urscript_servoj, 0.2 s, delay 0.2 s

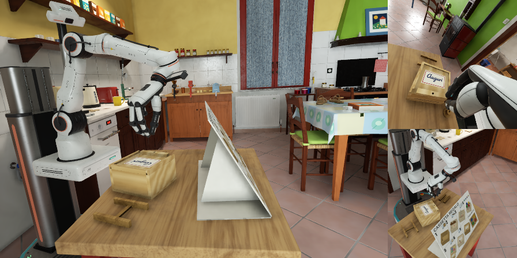R joints -7 13 96 -67 115 90, 531 -60 931, -2 1 -100, -45 -89 0, 4, tips 22 52 176, 33 76 178, 9 79 178, -14 61 79, -31 59 72. Torso joints 366. Base. Camera 989 -777 1122, -34 91 -23, 94 34 -6
servoj([-0.1250, 0.2330, 1.6733, -1.1758, 2.0061, 1.5679])
rq_move(247)
set_thumb([0.022, 0.052, 0.176])
set_index([0.033, 0.076, 0.178])
set_middle([0.009, 0.079, 0.178])
set_ring([-0.014, 0.061, 0.079])
set_little([-0.031, 0.059, 0.072])
set_torso([0.366])
set_base([0.000, 0.000, 0.0000])

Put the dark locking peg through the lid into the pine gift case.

servoj([-0.0621, 0.3300, 1.5575, -1.1892, 1.9798, 1.5233])
rq_move(255)
set_thumb([0.023, 0.065, 0.172])
set_index([0.032, 0.069, 0.176])
set_middle([0.009, 0.072, 0.175])
set_little([-0.030, 0.059, 0.073])
